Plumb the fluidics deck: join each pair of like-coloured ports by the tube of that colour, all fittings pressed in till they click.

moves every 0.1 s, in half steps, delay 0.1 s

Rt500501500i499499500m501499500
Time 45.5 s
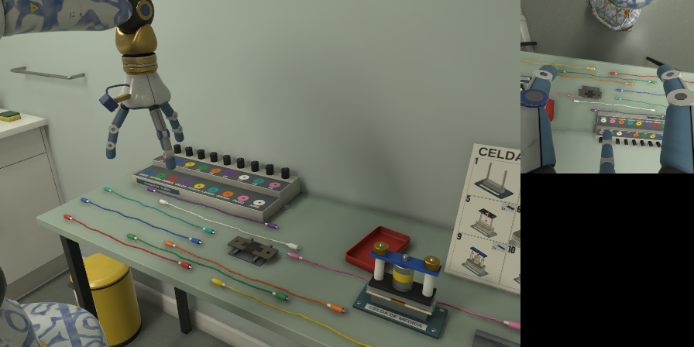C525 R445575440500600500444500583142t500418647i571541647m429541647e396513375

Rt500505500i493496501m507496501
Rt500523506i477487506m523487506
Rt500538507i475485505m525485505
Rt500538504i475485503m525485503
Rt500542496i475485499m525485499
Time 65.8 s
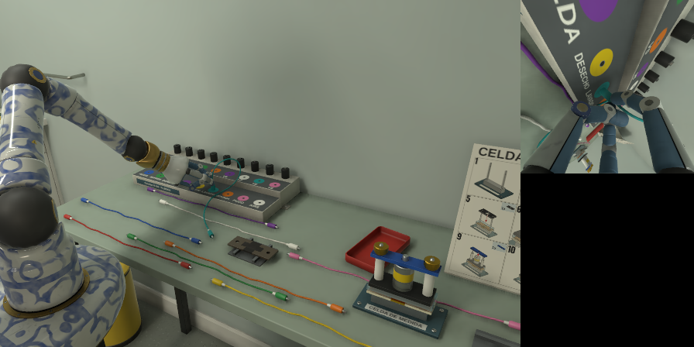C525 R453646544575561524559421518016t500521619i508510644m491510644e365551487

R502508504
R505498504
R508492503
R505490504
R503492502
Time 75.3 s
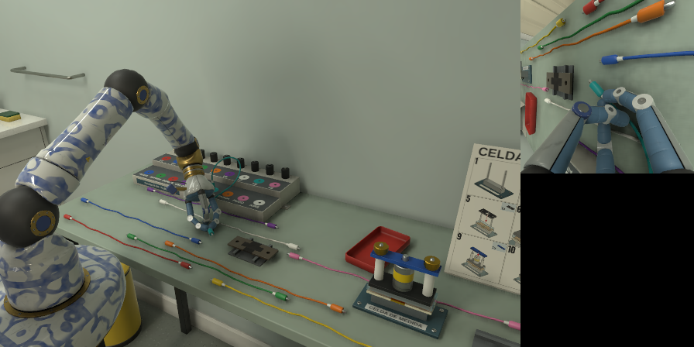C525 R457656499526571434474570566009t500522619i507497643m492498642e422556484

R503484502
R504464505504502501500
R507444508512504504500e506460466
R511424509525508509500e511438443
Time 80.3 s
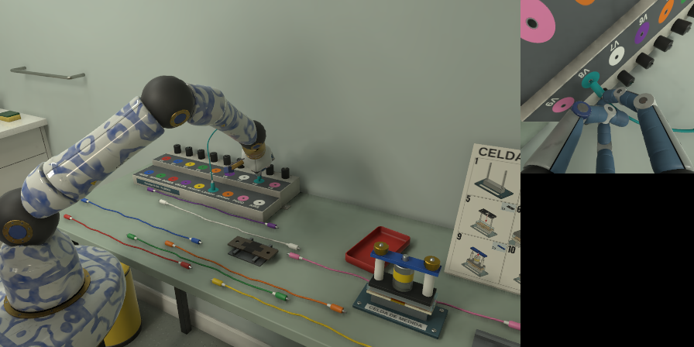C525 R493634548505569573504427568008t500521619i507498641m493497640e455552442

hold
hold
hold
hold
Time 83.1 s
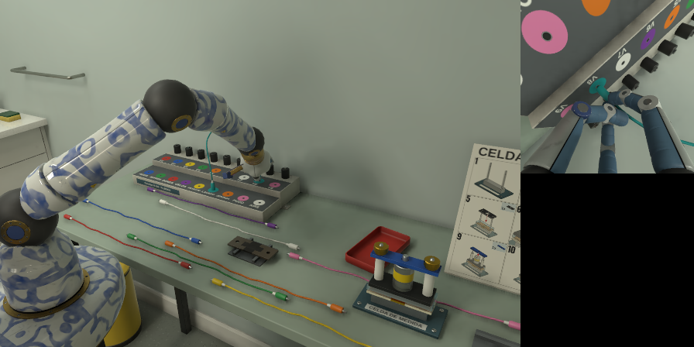C525 R492637546505568573503427568011t500521619i508506642m493506642e456554440

hold
hold
Rt500501498
hold
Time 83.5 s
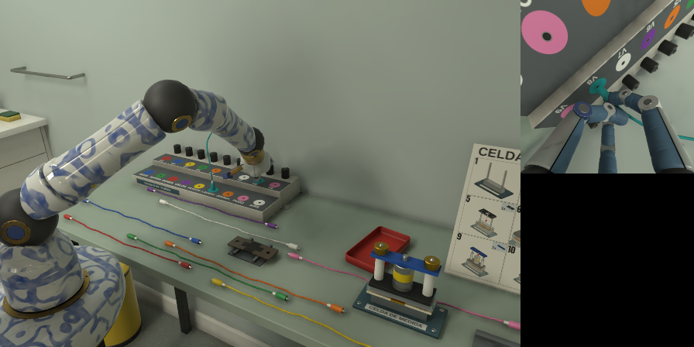C525 R492637546505568573503427568011t500521618i508506643m493506642e456554440

R500522500
R500526497
R499532494
R499538492
R501534496
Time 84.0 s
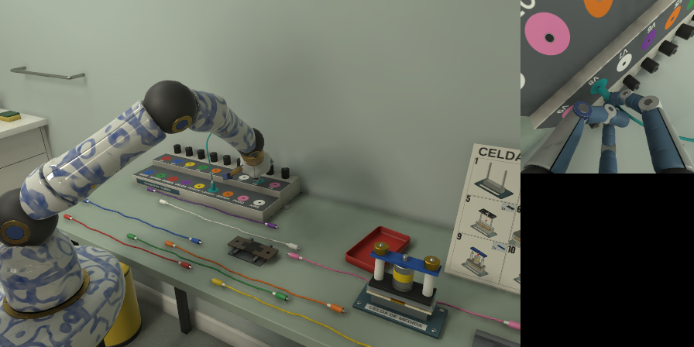C525 R492639545505568573503426568013t500522617i508507643m492507642e457554439

R498530496
hold
hold
hold
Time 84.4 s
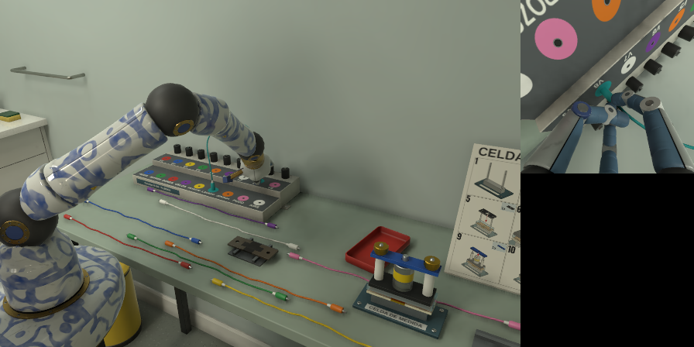C525 R492640545505567574503426567016t500522617i508511644m492510643e458555438

R499514504
R501502508
R500492510
R498486509
R499490504
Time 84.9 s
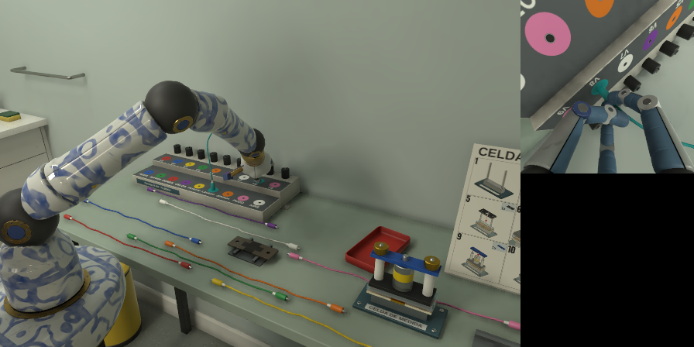C525 R492638546505568573504427568009t500522617i507502642m492502642e456553440

Rt500499502i484496490m517495489
Rt500499500m517497489
Rt500500499m517498489
hold
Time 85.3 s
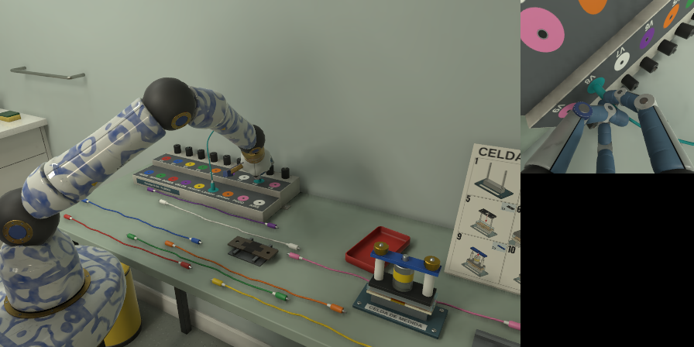C525 R492637547505569572504428569008t500521618i507499641m492499641e455553441

Ri504503502m497503501
Ri512507500m488507500
Rt500500501i510506499m490506499
Rt500500502i512508501m487508502
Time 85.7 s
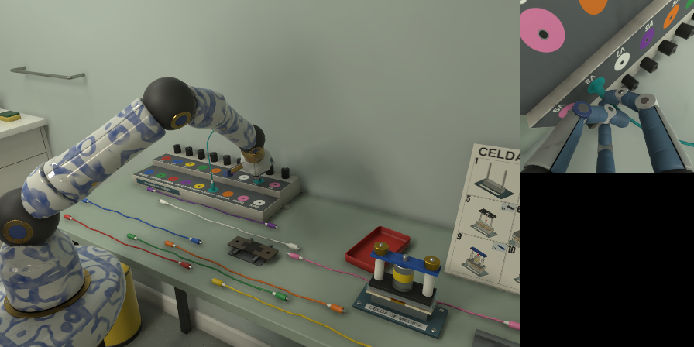C525 R492637547505569572504428569016t500522617i512502641m487502641e455552441

R500500500i506506504m495505504
Rt500499502i501504505m500504505
Rm503502504
Ri497500502m504501502
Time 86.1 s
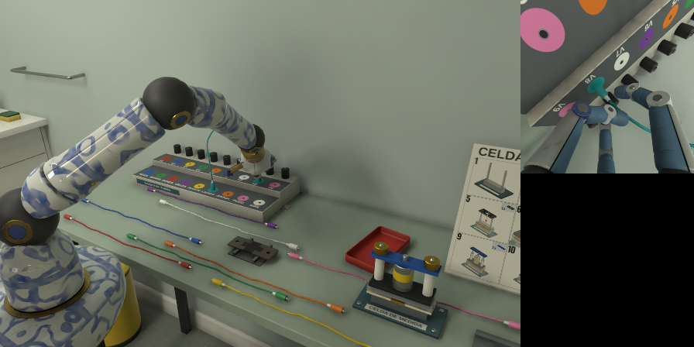C525 R492637547505569572504428569027t500521619i519509645m480509645e455552441

hold
hold
Ri499500500
hold
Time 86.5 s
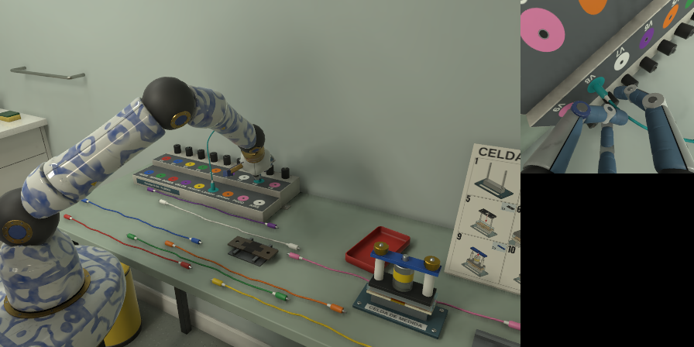C525 R492637547505569572504428569024t500521620i517509647m483510647e455552441

hold
R499494494
R498484486
R494468478
R485454473496504499500
R470444480483512502500
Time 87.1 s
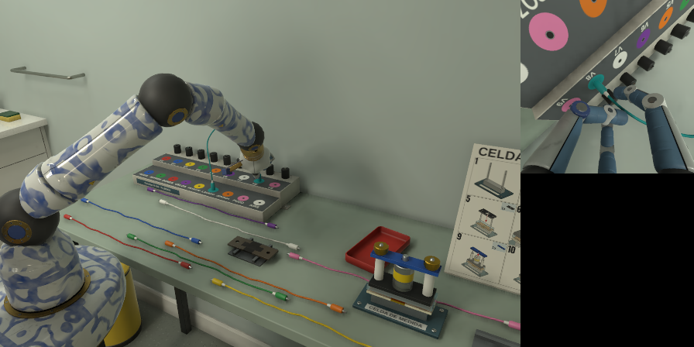C525 R491632543505569572504428569023t500521620i517509647m483510647e452546437

R452442491471520505500
R432450500461530508500
R419462503457536510500
R410474506456540512500
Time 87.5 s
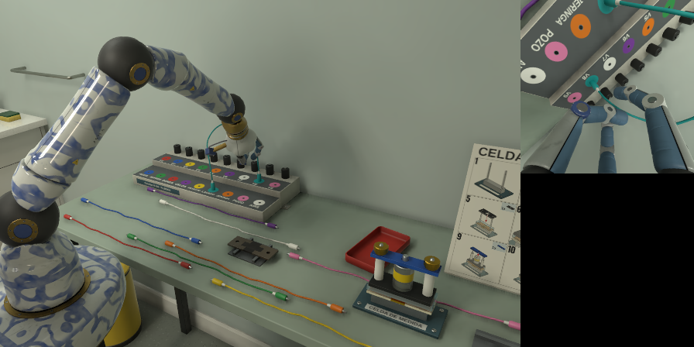C525 R480622541512584553520445581023t500521620i517509647m483510647e427530451

R404484507457544513500
R397492506463546515500
R391496507467548517500
R384498507471550518500
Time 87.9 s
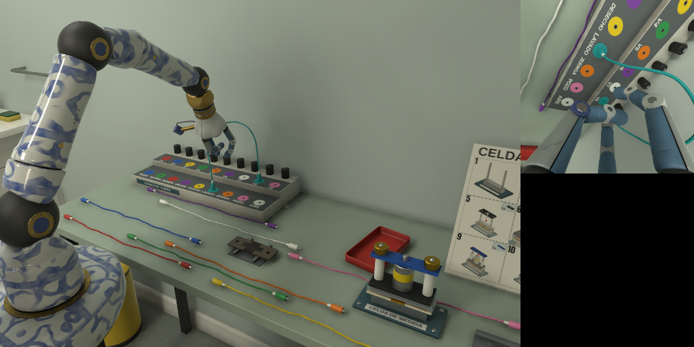C525 R459620541514596524551473581023t500521620i517509647m483510647e410529463

R378500507475552519500
R375502505483554519500
R376502503487554517500
R376500503489554517500
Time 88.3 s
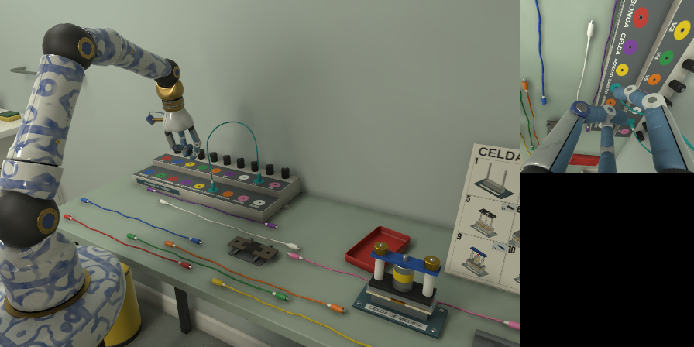C525 R433620542506600504582493557023t500521620i517509647m483510647e400529468

R376500503492552517500
R375500502494552518500
R378500502494554521500
R380502501496554525500
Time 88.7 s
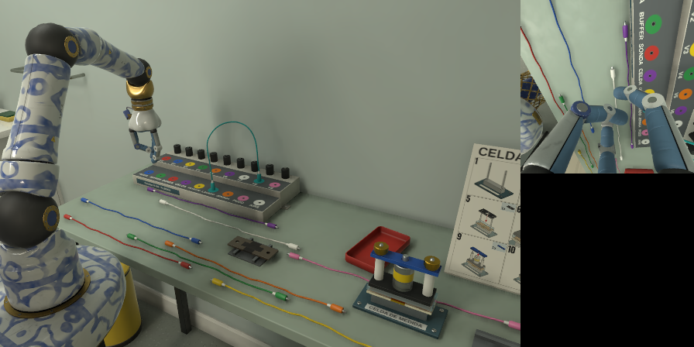C525 R405620542494600499598506521023t500521620i517509647m483510647e392529468

R383504501498552529500
R390512502503548532500
R399524500506546535500
R413544501510544540500
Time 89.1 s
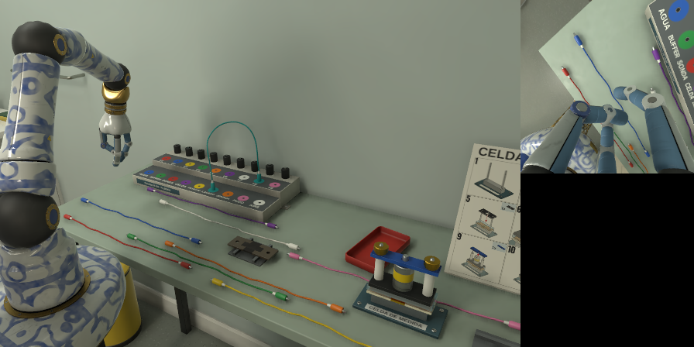C525 R380622543474596505595527484023t500521620i517509647m483510647e388527466

R429560501513542543500
R450572499517540543500
R466578499521538541500
R478574499522534534500
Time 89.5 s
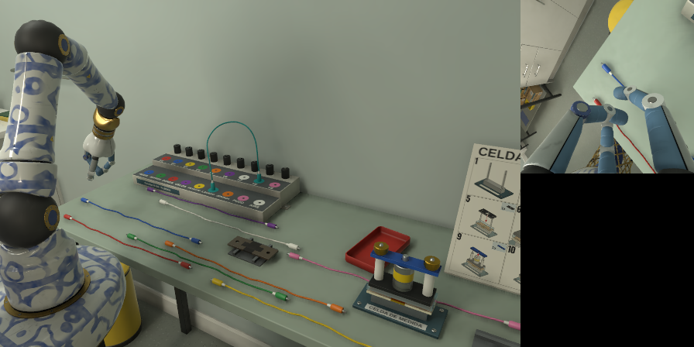C525 R364635543450583525574556462023t500521620i517509647m483510647e395529468

R487566500519526527500
R493548500512514514500
R498530499506506505500
R497514498
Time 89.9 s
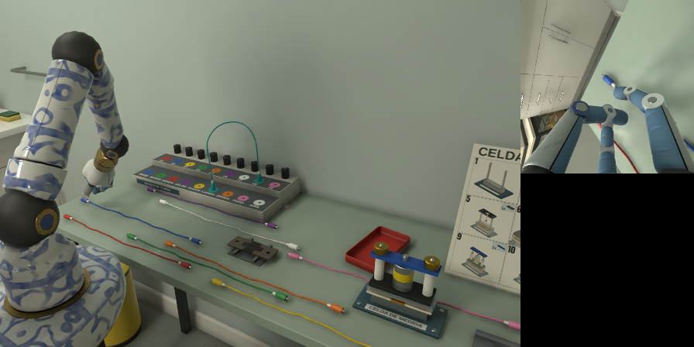C525 R361647544443571541557570458023t500521620i517509647m483510647e406535473

R501504498
hold
Re507502500
hold
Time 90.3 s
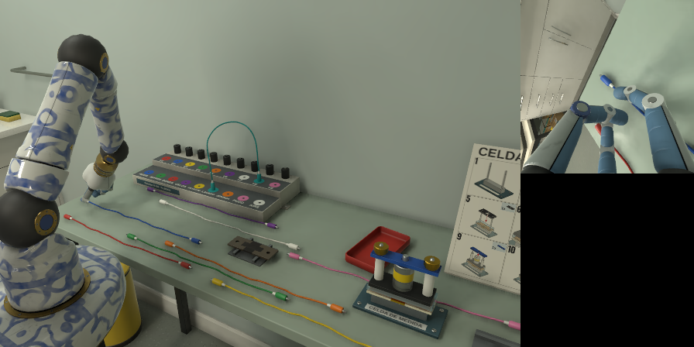C525 R361648543443571542557571458023t500521620i517509647m483510647e407535473

hold
R494506505500498500500
R486514512500496500500
R481524518500496500500
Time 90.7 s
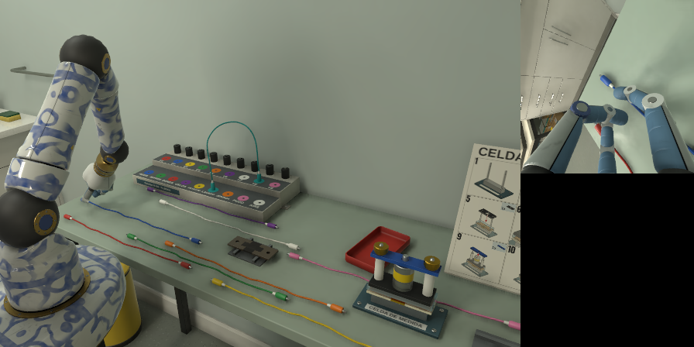C525 R360649544443571542557571459023t500521620i517509647m483510647e407537475

R478530519500494500500
R482528514
R490524510500498500500
R496516505
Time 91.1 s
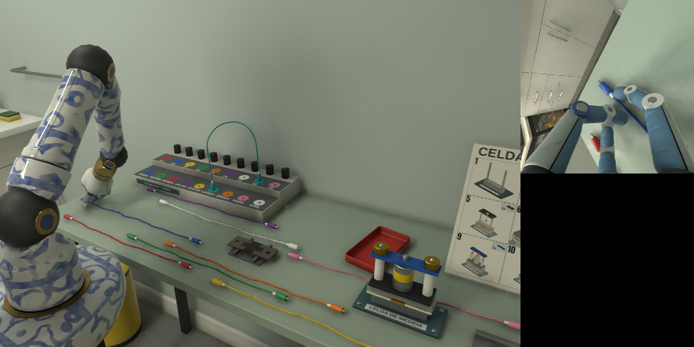C525 R356655547441571539559571461023t500521620i517509647m483510647e407543481

R499508502
R500506500i501503501m500503501
Ri501506502m499506502
Ri502509503m498509503
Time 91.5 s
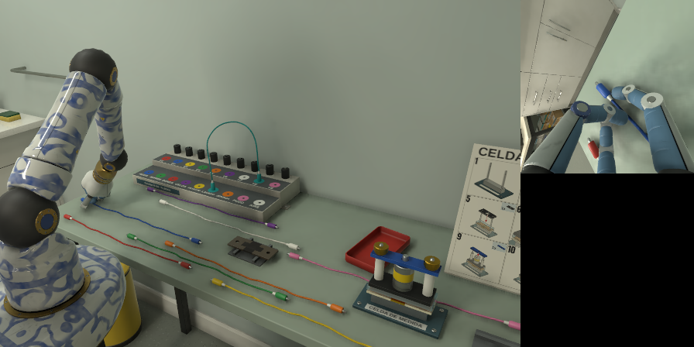C525 R356656548441571539559571461021t500521620i516507646m484507646e407544482

Ri502511503m497511503
Ri490501502m509502502
Ri478490487m522490487
hold
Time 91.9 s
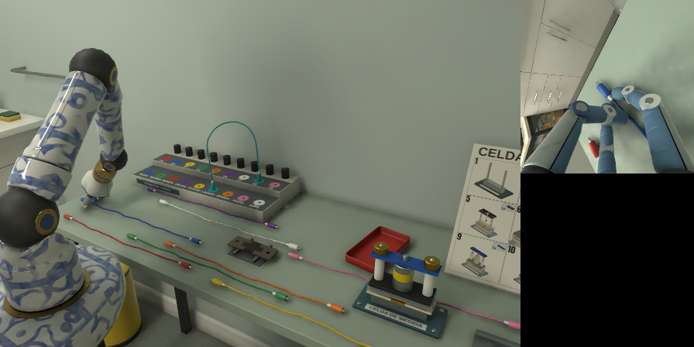C525 R356656548441571539559571461011t500521620i508505646m491505646e407544482

Ri487494489m513495490
Ri487499493m512500494
hold
Rm511500494
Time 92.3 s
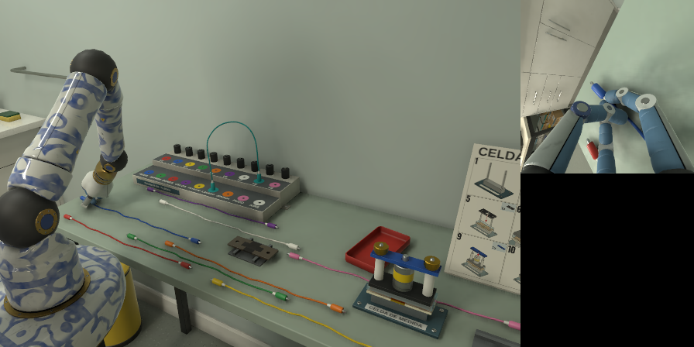C525 R356656548441571539559571461008t500520621i508502643m492502643e407544482

Rt500501497
hold
hold
hold
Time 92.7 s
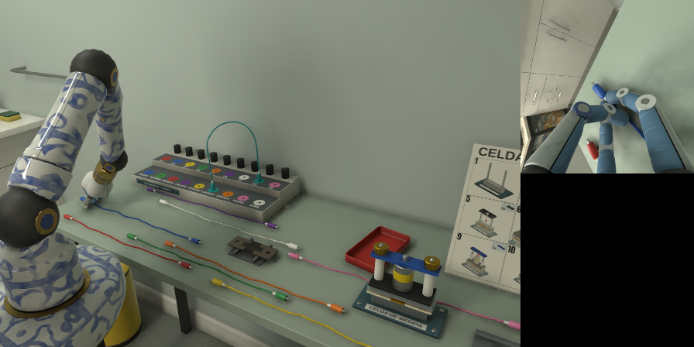C525 R356656548441571539559571461009t500521618i507502643m492502643e407544482

Ri489496494m512496494
Ri483492487m518492486
hold
Rt500500501i483496488m517495487
Ri484499490m517498489
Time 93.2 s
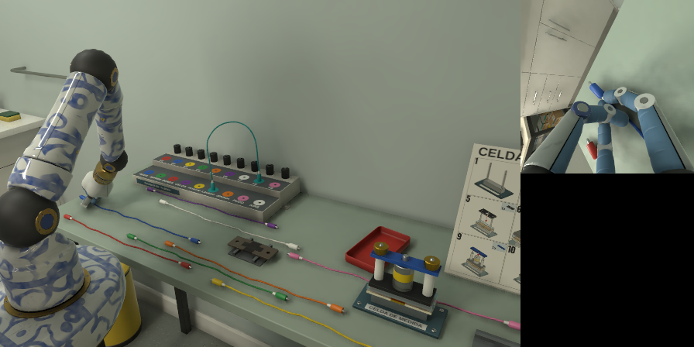C525 R356656548441571539559571461009t500521618i507497641m492498640e407544482

Rt500500501m517499490
hold
hold
hold
R500492500
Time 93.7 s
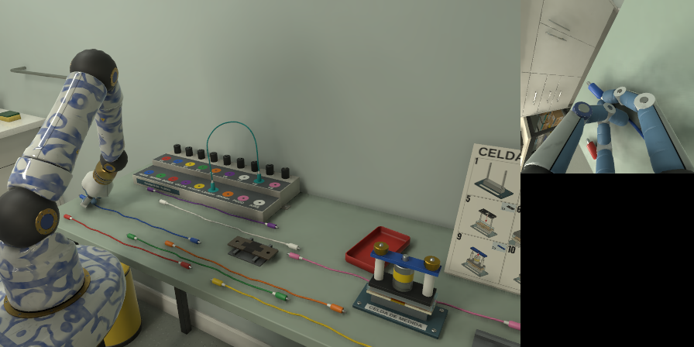C525 R356656548441571539559571461009t500521619i507497640m492498640e407544482

R503484502500498500500
R505468506498496496500
R505452509495490491500
R505438509489480481500
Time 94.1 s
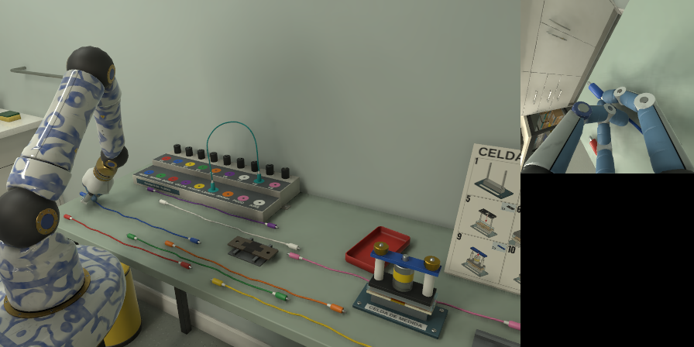C525 R357651549442572537561569461009t500521619i507497640m492498640e403539479

R509432512484472472500
R511432516482466464500
R514434518484462458500
R517438521487462455500
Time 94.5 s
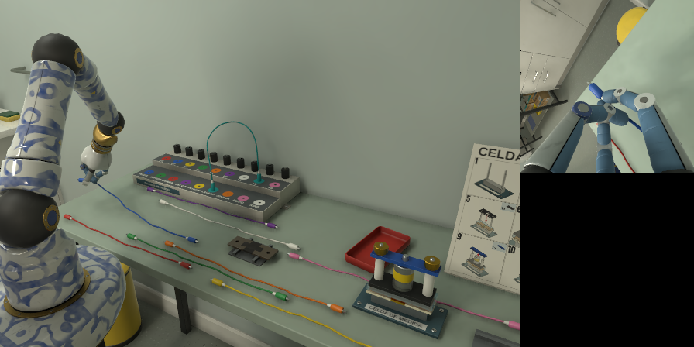C525 R359638551453587517581550471009t500521619i507497640m492498640e387534476

R520442523488462453500
R525448529493462454500
R530454533497460452500
R534464538501460453500
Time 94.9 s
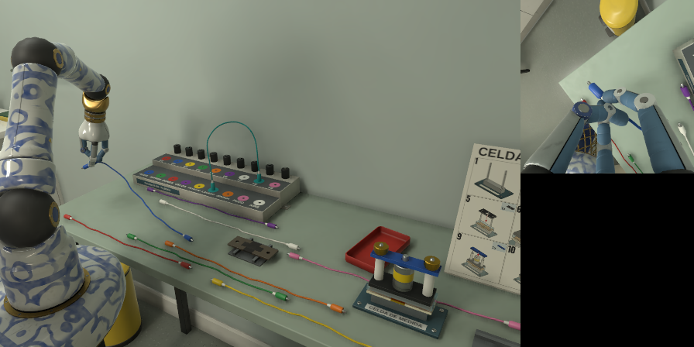C525 R365626557482598502598518494009t500521619i507497640m492498640e377538479

R537474541503460454500
R538484542505460454500
R540492543510462455500
R541498544513460457500
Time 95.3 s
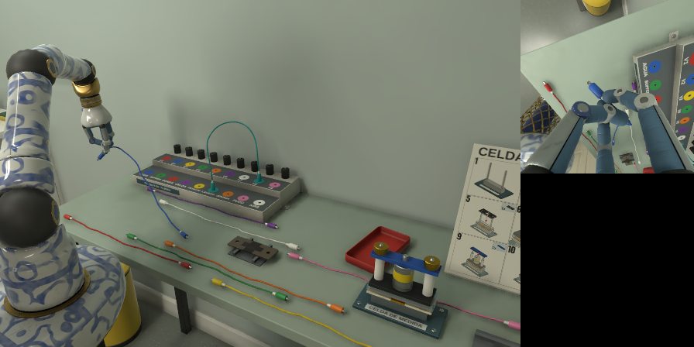C525 R375620566515599504596484523009t500521619i507497640m492498640e370544483

R544504544516460457500
R544510541520460457500
R543514543523460460500
R543520543525460461500
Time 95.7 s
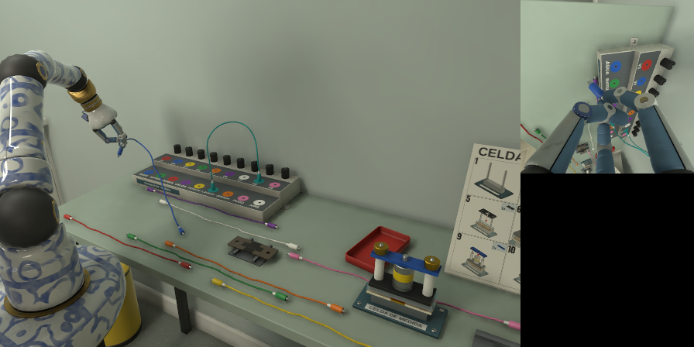C525 R385621576541588524576452544009t500521619i507497640m492498640e365544482

R541528539525462464500
R533536533524468473500
R523538525520474480500
R515532517511484489500
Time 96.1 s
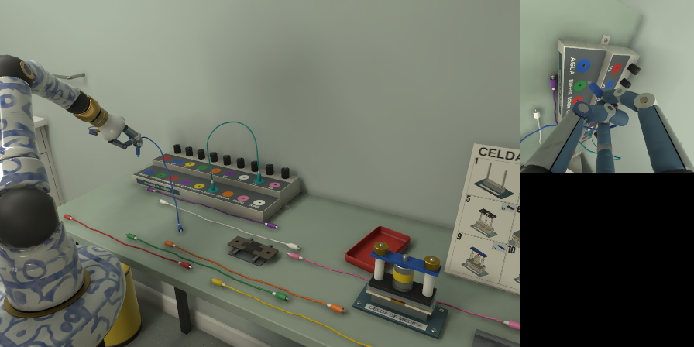C525 R394626584551571549551429549009t500521619i507497640m492498640e358546480

R508522509
hold
hold
hold
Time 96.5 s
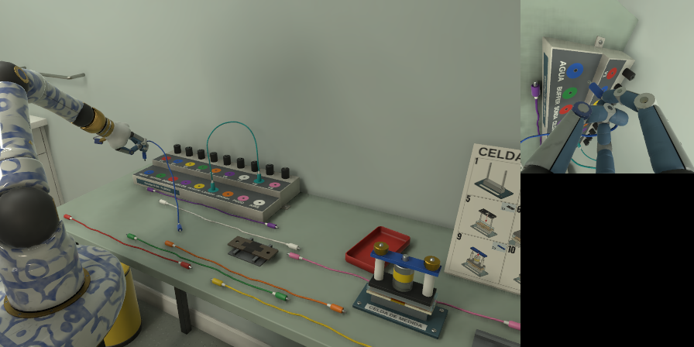C525 R395630586550568554546426549009t500521619i507497640m492498640e357548481

hold
R501512498501500498500
R501524496502500497500
R502536497502500497500
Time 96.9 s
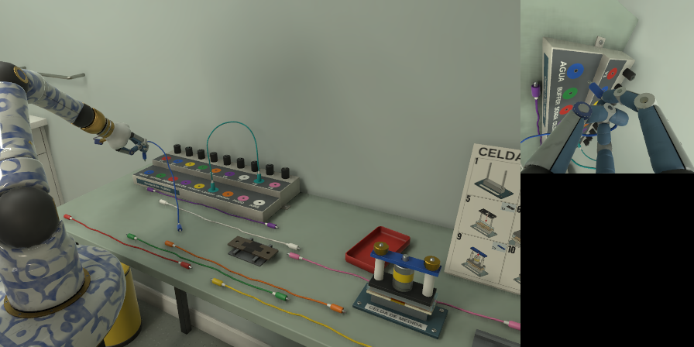C525 R396632586551567554546426549009t500521619i507497640m492498640e355550482

R505542496502500497500
R505536496
R504524498
R504516501
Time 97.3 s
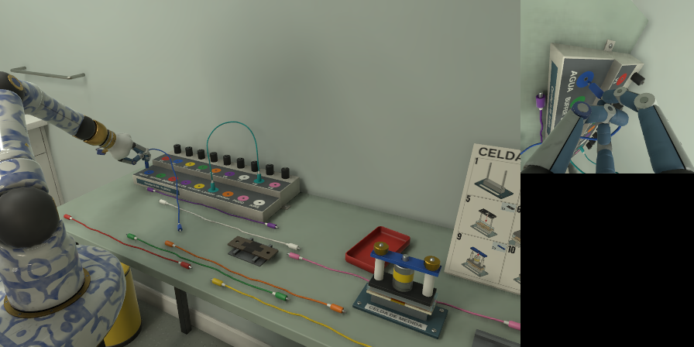C525 R397640585552565555545424548009t500521619i507497640m492498640e351555483

R504510501
hold
hold
hold
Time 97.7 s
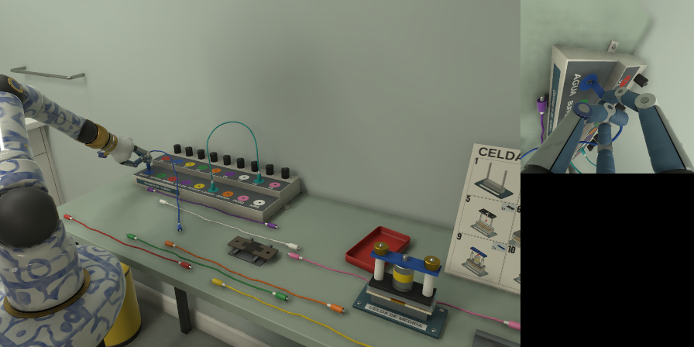C525 R397641585552565555545424548008t500521619i508499641m493499640e351555484

R500498500
R500494500
R500494497
R498496493
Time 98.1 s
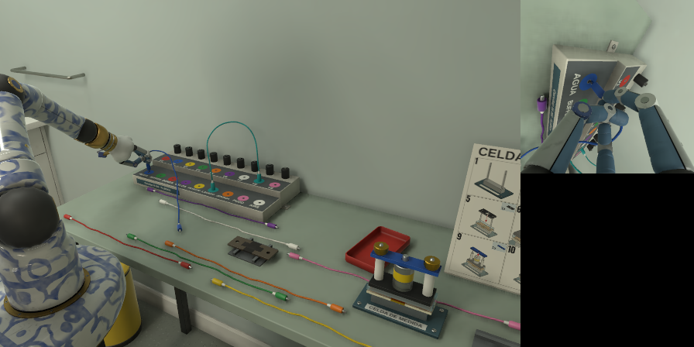C525 R397640585552565555545424548008t500521619i508498641m493499640e351554483

R498500493
R500504497
R500508500
R500508500
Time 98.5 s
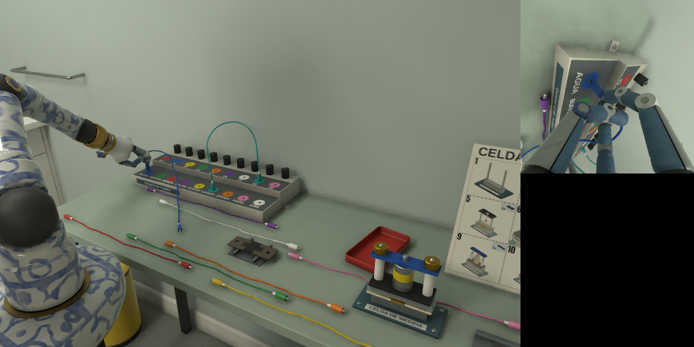C525 R397641584552565555545424548008t500521619i508498641m493499640e350555483

hold
hold
R500510500
R497518500
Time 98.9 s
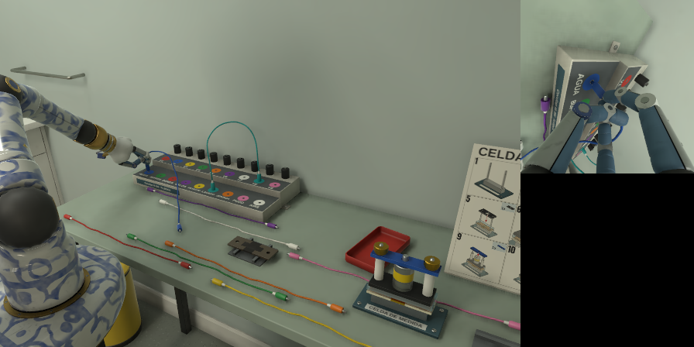C525 R397641584552565555545424548008t500521619i508499641m493499640e350555483

R496522499500500500500
R497526498
R498522499
hold
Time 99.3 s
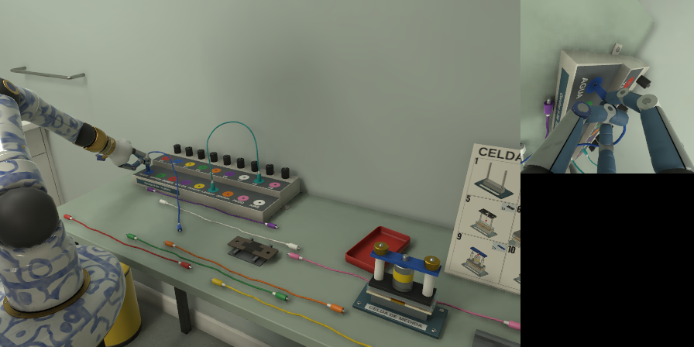C525 R396643584552565556544424547009t500521619i507504641m492503641e348557483

hold
Rt500500498
R499516502
R497522500
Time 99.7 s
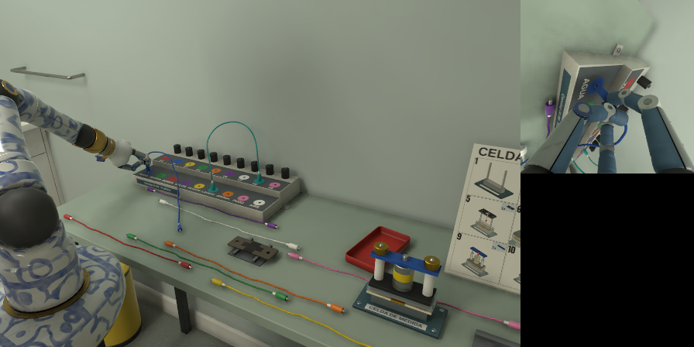C525 R396643584552565556544424547010t500521618i507505642m492504641e348557483

R496528499
R496534499
R496536499
R496532499
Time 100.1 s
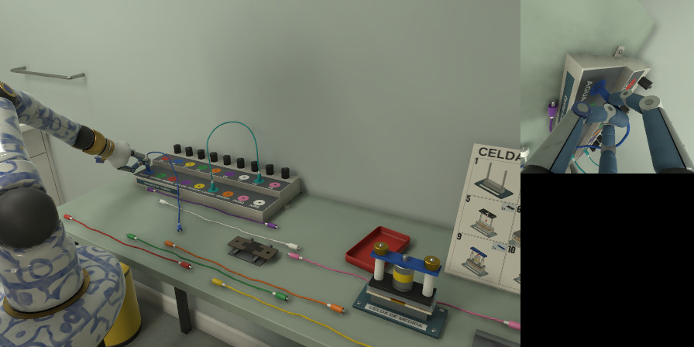C525 R395645583553564556544423547013t500521617i508508642m492508642e346559483

hold
R498522499
hold
R500520500
R500510503
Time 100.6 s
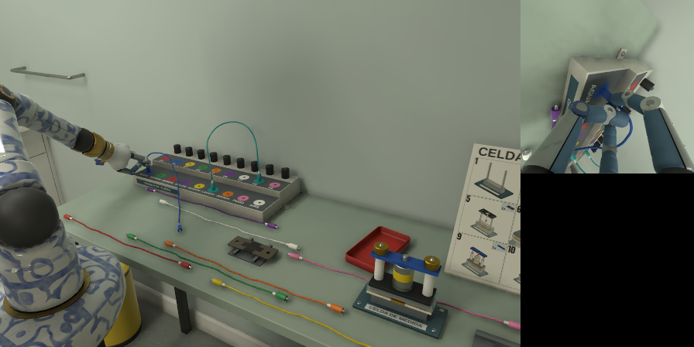C525 R395646583553564556544423546016t500521617i508510643m492511643e346559483

R504500505
R505492506
R504488505
R502490501
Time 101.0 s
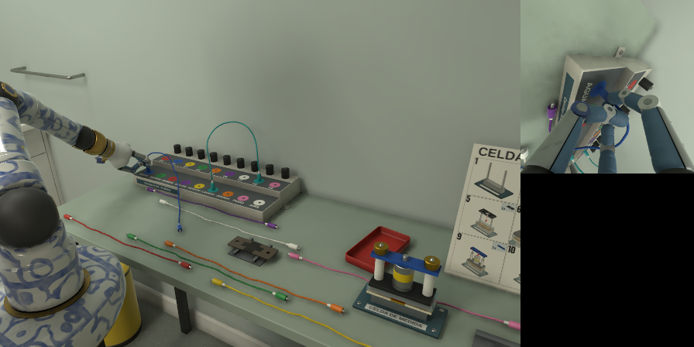C525 R396644584552565555544424547009t500521617i507503642m492503642e348557483

Rt500500502
Rt500501500i484497490m516497490
hold
Ri504503501m496503501
Ri512507500m488507500
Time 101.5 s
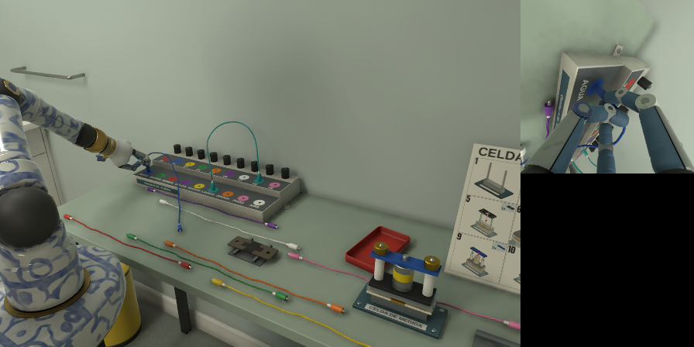C525 R396644584552565555545424548008t500522617i507500641m493500641e349557483

Rt500500501i510506499m490506499
R500500500i513508501m487508501
Rt500499502i505505504m495505504
Ri500503505m500503505
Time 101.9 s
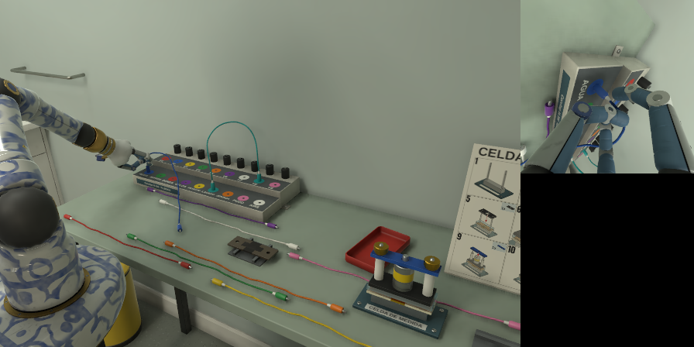C525 R395643584552565555545424548028t500522619i520509642m480509642e349557483

Ri497501504
Rm503500502
hold
hold
R496494495i499500500
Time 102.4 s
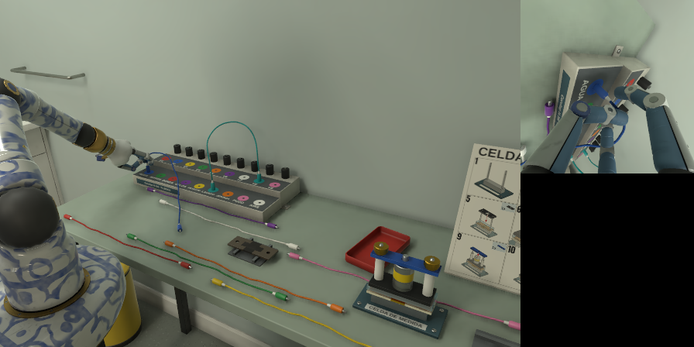C525 R396643584552565555545424548025t500521619i517510646m483510646e349557483

R492486491
R489472481
R488458476498498503500
R495448471487496510500
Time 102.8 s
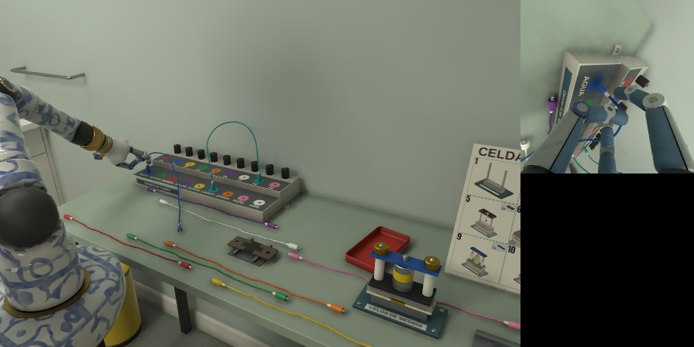C525 R393639581552565555545424548024t500521619i517510646m483510646e348551479

R505442471474492521500
R518440471464486528500
R527440468457480533500
R537450455454476533500
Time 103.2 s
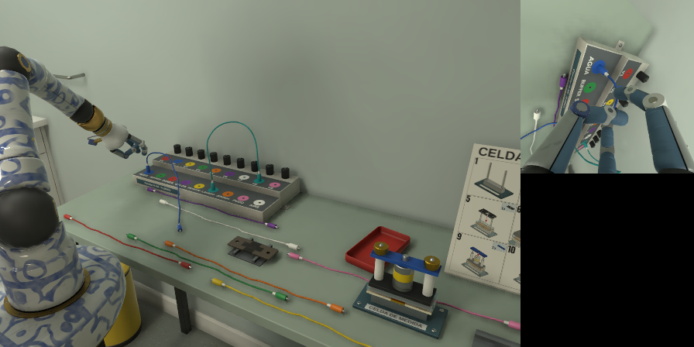C525 R394627575536582544550443565024t500521620i517510646m483510646e374535475

R544460443454474530500
R554474426455470529500
R563486415456466524500
R569494407461464518500
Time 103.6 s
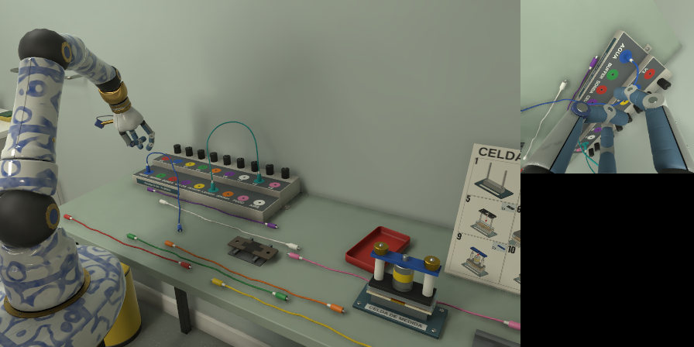C525 R404620560511597520543477588024t500521619i517510646m483510646e394531471

R570498402466462514500
R571502398470462510500
R570508400468464506500
R566524404462464504500
